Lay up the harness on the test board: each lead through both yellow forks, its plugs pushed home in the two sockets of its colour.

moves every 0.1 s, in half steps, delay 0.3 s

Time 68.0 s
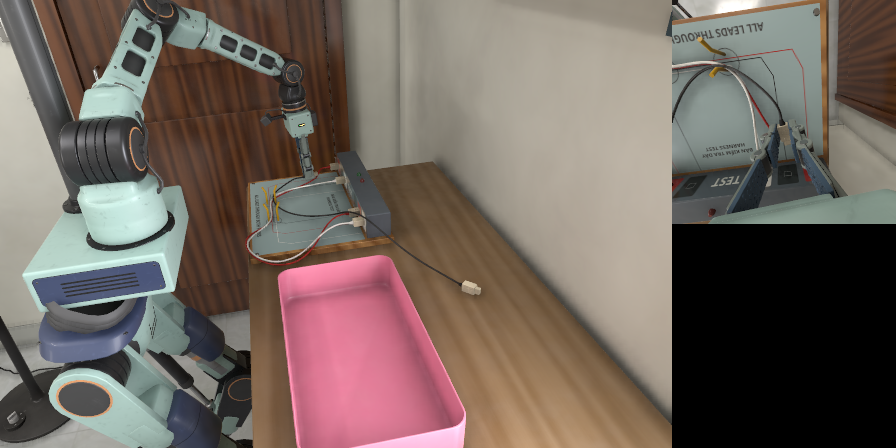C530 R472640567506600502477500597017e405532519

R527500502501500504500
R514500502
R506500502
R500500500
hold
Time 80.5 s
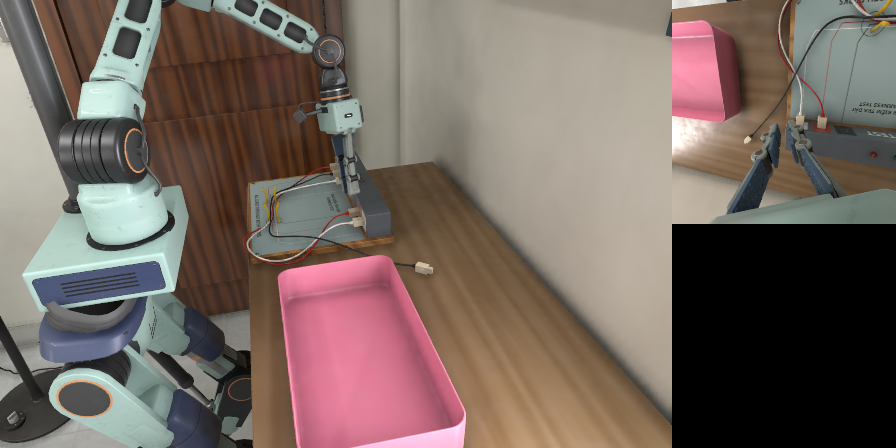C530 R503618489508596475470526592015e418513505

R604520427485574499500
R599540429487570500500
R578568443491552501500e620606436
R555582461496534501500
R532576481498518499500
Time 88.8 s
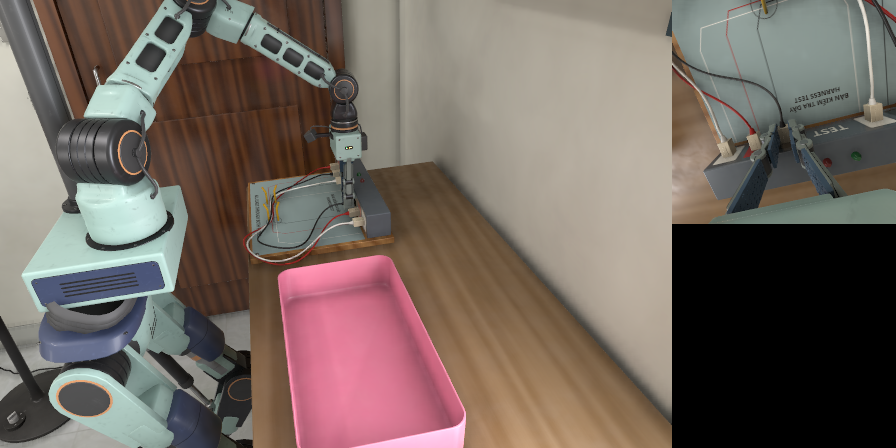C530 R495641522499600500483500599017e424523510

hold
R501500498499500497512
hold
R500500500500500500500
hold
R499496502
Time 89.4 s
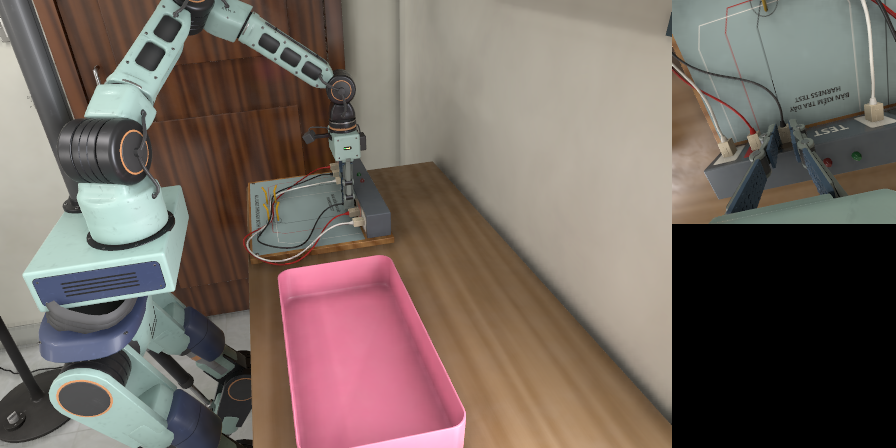C530 R495641521500600500483500599024e423522510

R497490501
R494468498
R490434497e471466486
R480404485e456446473
R465388465e445428457
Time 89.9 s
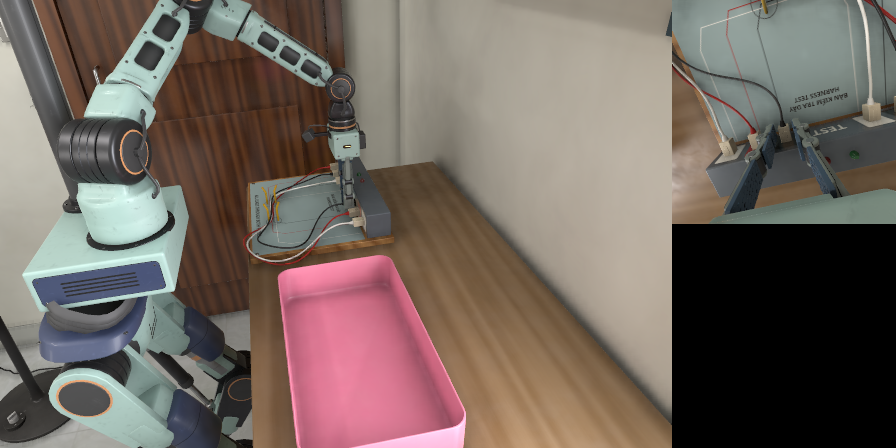C530 R495639522500600500483500599029e423522510

R459392451498500499531
R456402448
R462424454
R472444463499500502500
R482464477
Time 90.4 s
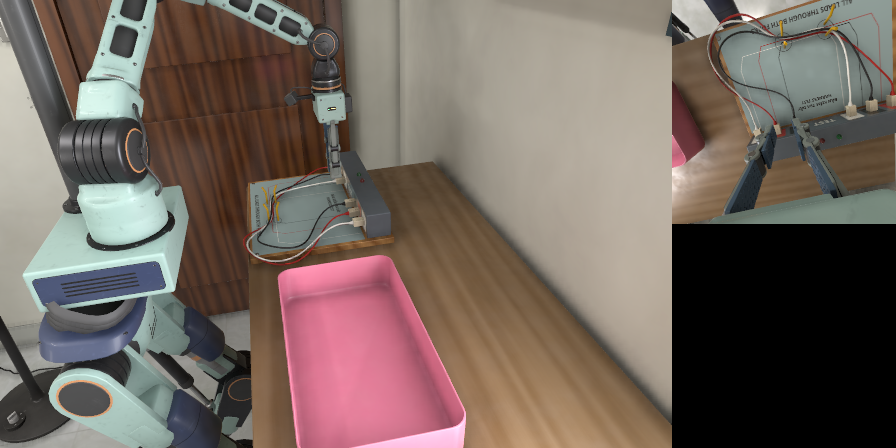C530 R486611512502600500483500599039e408502497

R491484489
hold
hold
hold
hold
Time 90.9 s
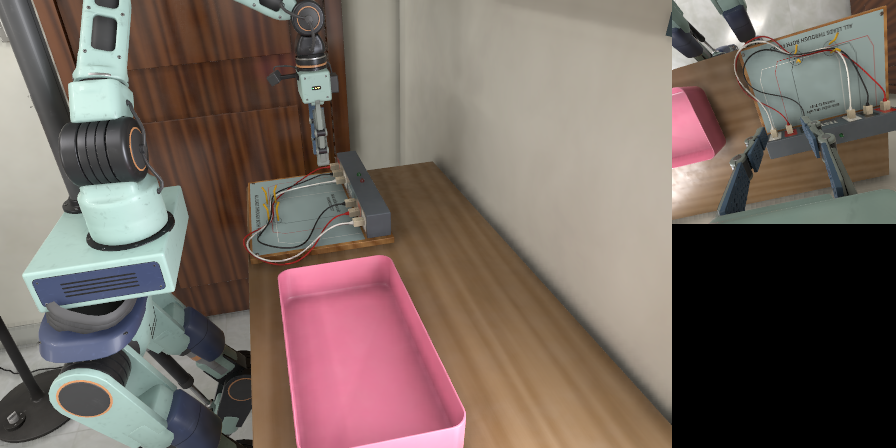C530 R482602507501600500483500599060e403495489

hold
hold
hold
hold
hold
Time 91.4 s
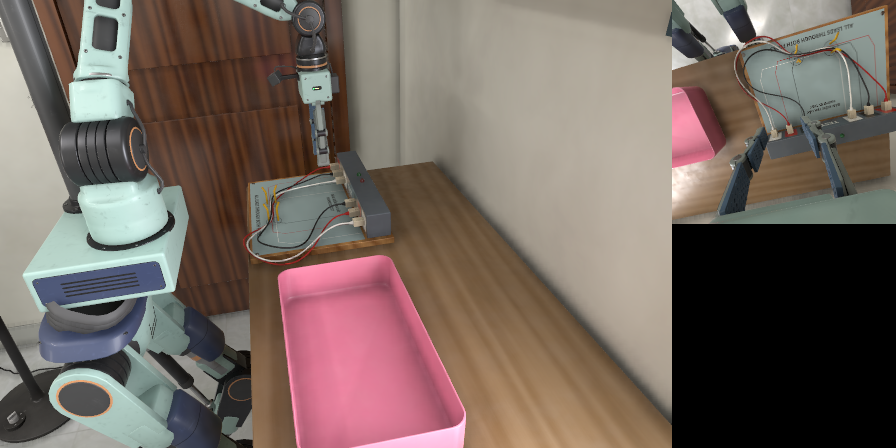C530 R482602507501600500483500599060e403496490

hold
hold
hold
hold
hold
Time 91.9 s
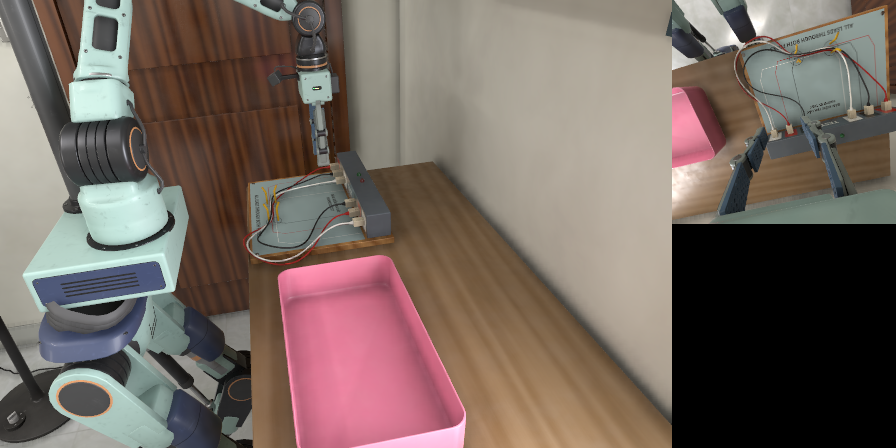C530 R482602507501600500483500599060e403496490

done
